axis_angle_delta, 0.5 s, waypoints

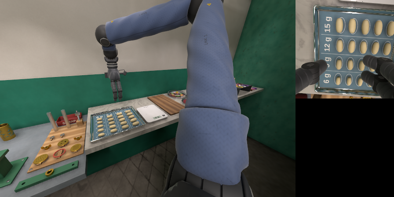R 626 -479 172, 0 0 -100, -88 48 0, 60, tips 0 -42 177, 15 40 178, -15 41 178. Base. Head -56 22. Camera 105 -83 406, 51 -77 -38, -83 -56 0

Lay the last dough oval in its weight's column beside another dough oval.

position: -1.6 1.9 3.0; rotation: 0.03 1.00 0.03 0.3; gripper: 6.1; thumb: 0.0 0.0 0.0; index: 0.0 0.0 0.1; middle: 0.0 0.0 0.0
base: 0.0 0.0 0.0
